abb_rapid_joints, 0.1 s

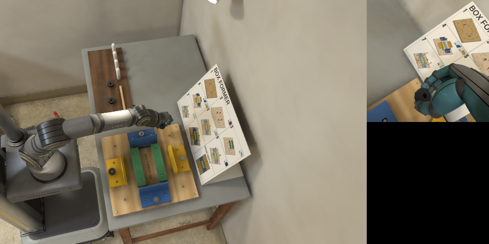R joints 44 24 54 105 -22 26 1, 545 52 102, 0 0 -100, 96 29 0, 21, tips 12 22 104, 20 56 105, 5 56 105. Torso joints 432. Base. Camera 354 -593 1375, 20 44 -88, 97 -24 9
MoveAbsJ [44.3,23.6,53.8,104.5,-21.7,25.8,0.6], vmax, fine, tool0;
g_MoveTo 21.3;
Set_thumb [12.1,22.1,103.9];
Set_index [20.1,55.6,104.7];
Set_middle [4.6,56.4,105.0];
Set_torso [432.1];
Set_base [0.0,0.0,0.0];

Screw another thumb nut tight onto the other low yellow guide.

MoveAbsJ [46.9,25.3,55.9,102.7,-20.8,27.5,-3.5], vmax, fine, tool0;
g_MoveTo 6.8;
Set_thumb [13.6,38.7,98.9];
Set_index [19.1,48.7,102.9];
Set_middle [4.5,47.9,102.0];
Set_base [0.1,-0.2,0.0];
